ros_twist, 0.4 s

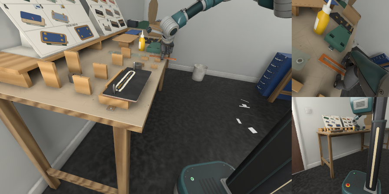R 254 -597 796, -1 -2 -100, -37 -93 3, 22, tips 17 21 106, 17 73 107, 6 44 75, -10 40 66, -21 39 60. Base. Camera 533 197 1075, -20 -80 -57, -98 19 8

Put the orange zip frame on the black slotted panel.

twist: {linear: {x: 0.001, y: -0.002, z: 0.001}, angular: {x: 0.00, y: 0.00, z: 0.00}}
gripper: {position: 0.014}
thumb: {thumb_x: 0.000, thumb_y: 0.019, thumb_z: -0.005}
index: {index_x: 0.002, index_y: -0.017, index_z: -0.004}
middle: {middle_x: 0.000, middle_y: 0.000, middle_z: -0.008}
ring: {ring_x: 0.000, ring_y: 0.000, ring_z: -0.009}
little: {little_x: 0.002, little_y: 0.000, little_z: -0.005}
cmd_vel: {linear: {x: 0.000, y: 0.000}, angular: {z: 0.000}}
